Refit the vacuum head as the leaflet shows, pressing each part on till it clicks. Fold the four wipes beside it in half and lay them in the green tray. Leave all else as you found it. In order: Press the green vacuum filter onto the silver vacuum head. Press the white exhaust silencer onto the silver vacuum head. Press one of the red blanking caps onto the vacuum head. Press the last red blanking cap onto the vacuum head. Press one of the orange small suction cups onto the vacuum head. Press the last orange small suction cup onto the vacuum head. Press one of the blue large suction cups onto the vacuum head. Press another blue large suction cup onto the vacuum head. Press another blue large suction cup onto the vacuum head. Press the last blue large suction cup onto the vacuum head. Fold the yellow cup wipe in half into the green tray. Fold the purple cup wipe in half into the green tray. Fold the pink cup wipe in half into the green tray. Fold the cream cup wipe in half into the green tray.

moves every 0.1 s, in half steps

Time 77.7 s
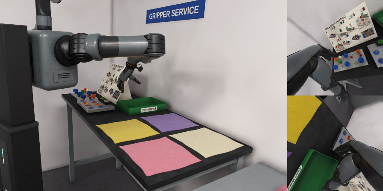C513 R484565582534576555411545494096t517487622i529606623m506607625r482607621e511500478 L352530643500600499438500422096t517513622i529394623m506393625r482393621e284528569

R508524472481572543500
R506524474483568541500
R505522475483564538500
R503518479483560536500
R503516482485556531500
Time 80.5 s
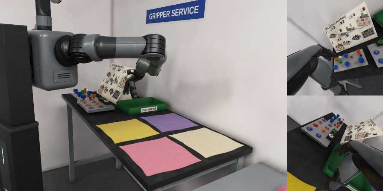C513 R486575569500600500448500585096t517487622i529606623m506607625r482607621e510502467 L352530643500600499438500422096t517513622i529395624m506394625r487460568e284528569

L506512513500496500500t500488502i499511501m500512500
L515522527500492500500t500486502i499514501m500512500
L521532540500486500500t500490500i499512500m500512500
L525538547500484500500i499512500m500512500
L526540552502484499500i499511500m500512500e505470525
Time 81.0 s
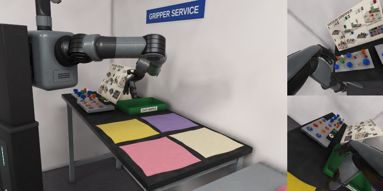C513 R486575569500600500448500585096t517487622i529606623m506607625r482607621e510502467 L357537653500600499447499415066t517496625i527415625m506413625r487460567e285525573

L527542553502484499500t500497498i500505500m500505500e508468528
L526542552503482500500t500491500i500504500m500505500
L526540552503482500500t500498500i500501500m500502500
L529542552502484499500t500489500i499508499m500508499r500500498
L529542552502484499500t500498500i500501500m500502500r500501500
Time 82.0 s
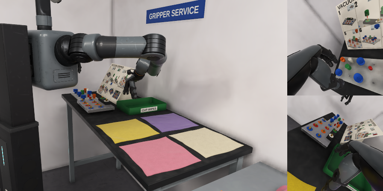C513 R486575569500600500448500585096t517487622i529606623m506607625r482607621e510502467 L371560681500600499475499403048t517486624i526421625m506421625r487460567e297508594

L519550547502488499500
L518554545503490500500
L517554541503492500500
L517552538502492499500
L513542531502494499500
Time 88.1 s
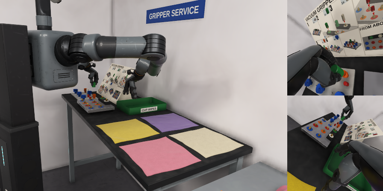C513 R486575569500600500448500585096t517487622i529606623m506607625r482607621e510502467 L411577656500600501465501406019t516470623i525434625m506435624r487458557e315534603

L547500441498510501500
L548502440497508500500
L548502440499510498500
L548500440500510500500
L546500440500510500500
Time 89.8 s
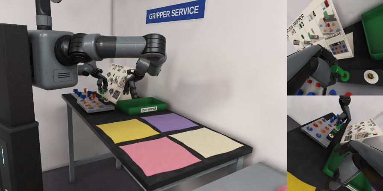C513 R486575569500600500448500585096t517487622i529606623m506607625r482607621e510502467 L431583629501600501452501412019t516470623i525434625m506435624r487458557e328545603

L497512497505500496500
L496512498505500496500
L497508500
L499504498
hold
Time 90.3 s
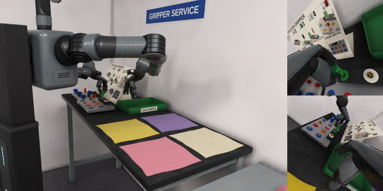C513 R486575569500600500448500585096t517487622i529606623m506607625r482607621e510502467 L431585629503600504452505412019t516470623i525434625m506435624r487458557e326546602

hold
L500500500
hold
L500502500t506470488i498519494r500499499
L500504500
L500506500
L500508500
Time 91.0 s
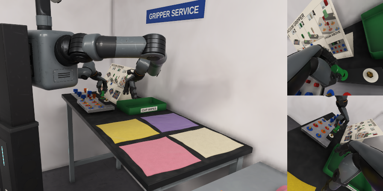C513 R486575569500600500448500585096t517487622i529606623m506607625r482607621e510502467 L431586629503600504452505412019t518470623i525434625m506436624r486457556e326546602

L500508500
L499506498
L500506500
L500506500
L500506500t503469488i499518493
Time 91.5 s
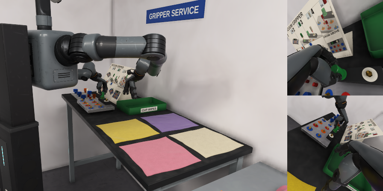C513 R486575569500600500448500585096t517487622i529606623m506607625r482607621e510502467 L431588629503600504452505412019t518470623i525434625m506436624r486457556e326547601

L500506500
L500506500
L497508500
L497510500
L498512501
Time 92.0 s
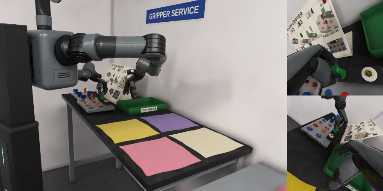C513 R486575569500600500448500585096t517487622i529606623m506607625r482607621e510502467 L431589629504600504452505412019t517471623i525435624m506436624r486457556e326547601

hold
hold
L498512501
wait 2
L498516501
L498518501
L497520500
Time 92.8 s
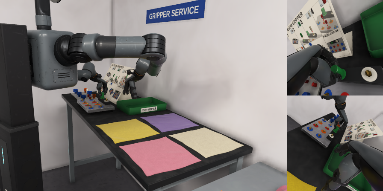C513 R485575568500600500448500585096t517487622i529606623m506607625r482607621e510502467 L431589629504600505452506412019t517471623i525435624m506436624r486457556e326547601

L498522501
hold
Lt504467486i499516495m500514494
L498520501
hold
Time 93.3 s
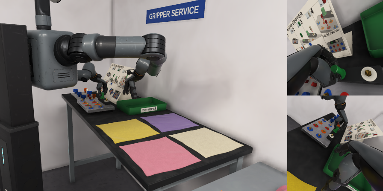C513 R485575568500600500448500585096t517487622i529606623m506607625r482607621e510502467 L431589629504600505452506412019t516470623i525435624m506436624r486457556e326548601

hold
L498516501
L498510501
L498506501
L498502501
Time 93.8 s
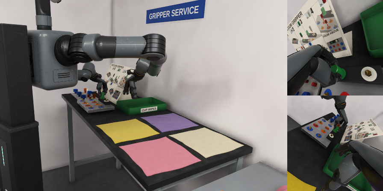C513 R486575569500600500448500585096t517487622i529606623m506607625r482607621e510502467 L431589629503600504452505412019t516470623i525435624m506436624r486457556e326547601

L498498501
L498494501
hold
hold
L500494500
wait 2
L500496500t502483495i499509498m500508497
L498498501t500499500i500500501m500501500
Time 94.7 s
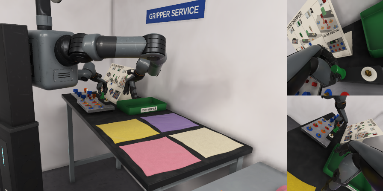C513 R486575569500600500448500585096t517487622i529606623m506607625r482607621e510502467 L431589629503600504452505412019t516471623i525434625m506436624r486457556e326547601

L498500501t500501500i500499500m500499500
Lt500501500i500498500m500498500
Lt500501499i500498499m500498499
Lt500501500i500497500m500497500
Lt500507500i501494500m500494500r500501504
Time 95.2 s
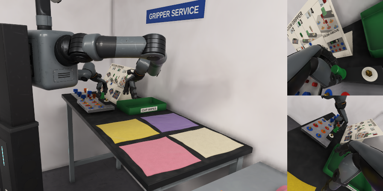C513 R486575569500600500448500585096t517487622i529606623m506607625r482607621e510502467 L431589629503600504452505412027t517474623i526431625m506432624r486457556e326547601

L500498500t500508500i500496500r500502506
L500490497t500505500m500496500r500503507
L500476497t500501500r500501506e499488508
L500456500e499480514
L498444504r500500503
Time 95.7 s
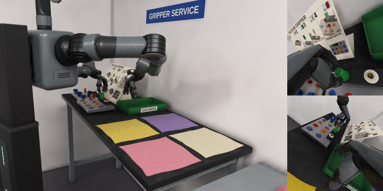C513 R486575569500600500448500585096t517487622i529606623m506607625r482607621e510502467 L431582629503600504452505412036t517480623i526427625m506427624r487459565e326545603

L489450518
L479464534
L471480549498498501500
L462494560
L458502565498498501500
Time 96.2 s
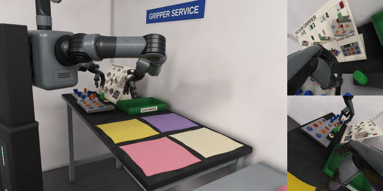C513 R486575569500600500448500585096t517487622i529606623m506607625r482607621e510502467 L424576641502600503453504412036t517480623i526427625m506427624r487460567e322539604

L461502565
L461500565500498500500e479474500
L461500565500496500500
L461500565
L460502564498498501500
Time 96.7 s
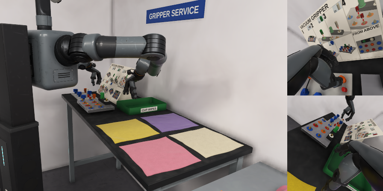C513 R486575569500600500448500585096t517487622i529606623m506607625r482607621e510502467 L414576659502600502455503411036t517480623i526427625m506427624r487460567e316533604

L458500565
L461500565500498500500
L461500565500496500500
L461500565
L460500564498498501500
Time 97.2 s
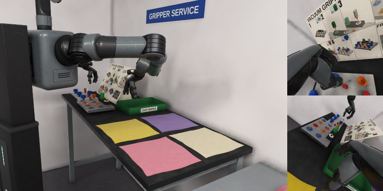C513 R486575569500600500448500585096t517487622i529606623m506607625r482607621e510502467 L403576677501600501457501410036t517480623i526427625m506427624r487460567e315530604

L460502564
L460504564500498500500
L461508562500498500500e511492509
L463522555501496502500
L466534550
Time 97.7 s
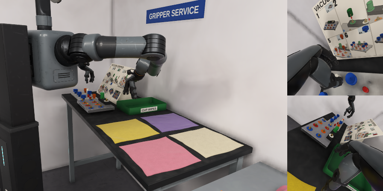C513 R486575569500600500448500585096t517487622i529606623m506607625r482607621e510502467 L393580694500600500459500409036t517480623i526427625m506427624r487460567e318529607

L470544545500498500500
L471546540500498500500
L478538530
L486522517
L494508508
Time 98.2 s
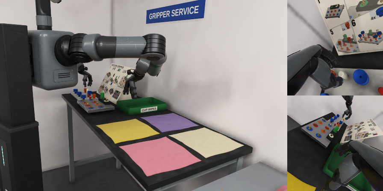C513 R486575569500600500448500585096t517487622i529606623m506607625r482607621e510502467 L387589702500600500459500409036t517480623i526427625m506427624r487460567e323532608

L498502501
hold
hold
L500506500t500498500i500501500m500502500
L500512500t500495500i500503500r500500499
L499522498t500498500i500501500r500499500
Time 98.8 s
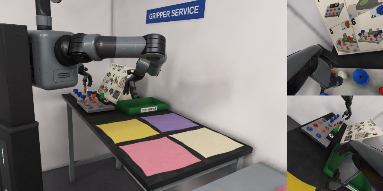C513 R486575569500600500448500585096t517487622i529606623m506607625r482607621e510502467 L387591702500600500459500409033t517478623i526428625m506428624r487460567e324533608

L499530498t500494499i500503499m500502499r500500499
L500534500t500501500i500499500m500500501r500500501
L500532500i500499500
L500526500m500499501
L500516500
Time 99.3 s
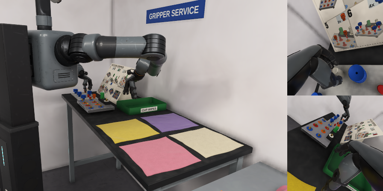C513 R486575569500600500448500585096t517487622i529606623m506607625r482607621e510502467 L387599702500600500459500409032t517477623i526429625m506429625r487460567e326536607

hold
L500502500
hold
hold
Lt500497500i500502500m500504499
Lt500495500i500505500m500506499
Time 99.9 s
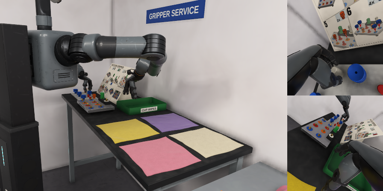C513 R486575569500600500448500585096t517487622i529606623m506607625r482607621e510502467 L387600702500600500459500409029t517476623i526430625m506431625r487460567e326537607

hold
Lt500496500i500505500m500505500
Lt500497500i500505500m500504500
Lt500497500i500505500m500504500
Lt500496500i500505500m500504500
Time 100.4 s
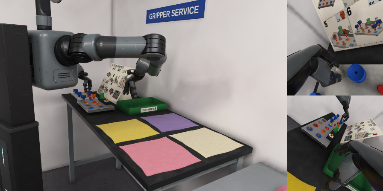C513 R486575569500600500448500585096t517487622i529606623m506607625r482607621e510502467 L387600702500600500459500409016t517470623i525437625m506438624r487460567e326537607

Lt500496500i500505500m500504500
Lt500501500i500501500m500504500
Lt501494498i500503499m500502499r500500499
Lt502480493i499509496m500507496r500500497
Lt504469487i499515494m500512493
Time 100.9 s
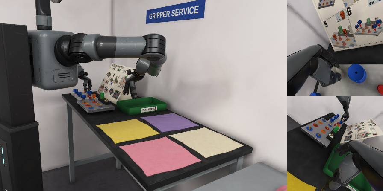C513 R486575569500600500448500585096t517487622i529606623m506607625r482607621e510502467 L387600702500600500459500409011t517468623i525439624m506441624r487460565e326537607

Lt503471488m500512494r500500497
Li499515494m500512494r500500497
Li499516494m500513494r500500497
Lt504472488r500500497
Lt504471488m500514493r500500497
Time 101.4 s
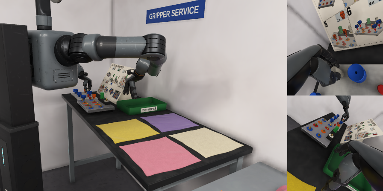C513 R486575569500600500448500585096t517487622i529606623m506607625r482607621e510502467 L387600702500600500459500409010t516467623i525439624m506441624r487460561e326537607

Lt504470487i499517493
L499496498r500499497
L499490498m500515492
L500486500
L500482500r500499499
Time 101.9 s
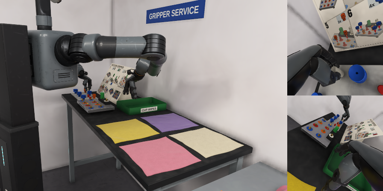C513 R486575569500600500448500585096t517487622i529606623m506607625r482607621e510502467 L387598702500600500459500409010t516466623i525439624m506440624r487459557e325536607

L500476500
L500470500
L502454499
L502440496
L510438487
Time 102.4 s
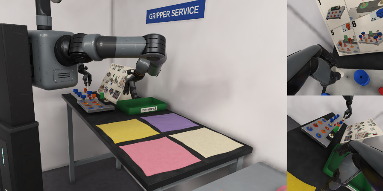C513 R486575569500600500448500585096t517487622i529606623m506607625r482607621e510502467 L387586702500600500460500409010t516466623i525439624m506440624r487458557e323532608

L519448473e480474499
L529464457500502500500
L537476445500504500500
L543484439
L543482439498504501500
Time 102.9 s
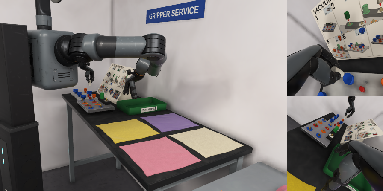C513 R486575569500600500448500585096t517487622i529606623m506607625r482607621e510502467 L396578688500600501458501409010t516466623i525439624m506440624r487458557e317529606

L544482438497504500500
L544482438499504498500
L542484438500504500500
L542484438500504500500
L543486437
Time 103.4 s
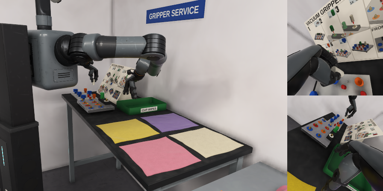C513 R486575569500600500448500585096t517487622i529606623m506607625r482607621e510502467 L408573671500600501455501411010t516466623i525439624m506440624r487458557e316529605

L543488437498504501500
L542492435498506501500e510502505
L540496436
L539500435499504498500
L539500435499504498500
